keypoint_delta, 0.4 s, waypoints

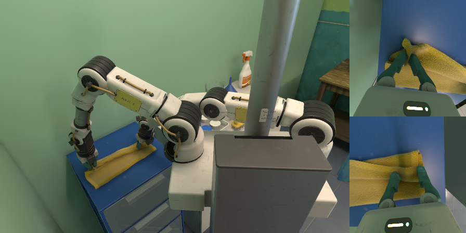R -196 719 786, -28 91 30, 73 0 68, 36. L -408 718 661, -9 99 10, 75 0 66, 4. Camera 748, -4 59 81, 100 6 0

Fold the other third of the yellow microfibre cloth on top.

R500501500 L500500500519500518480500484
